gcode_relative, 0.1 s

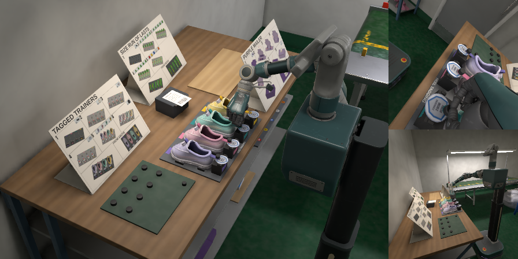R 426 -360 902, 1 0 -100, 0 100 0, 0, tips 17 40 107, 19 52 108, 7 44 74, -10 40 66, -22 39 60. Base. Camera -95 1026 2115, 36 -67 -65, -88 -47 0

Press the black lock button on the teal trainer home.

G91 G1 X-0.4 Y-0.1 Z-3.5
M100 (thumb) 0.5 -1.0 -0.9
M100 (index) 0.5 -1.4 -0.7
M100 (middle) 0.9 0.0 -2.2
M100 (ring) 0.0 0.1 -2.0
M100 (little) 0.5 0.1 -2.1
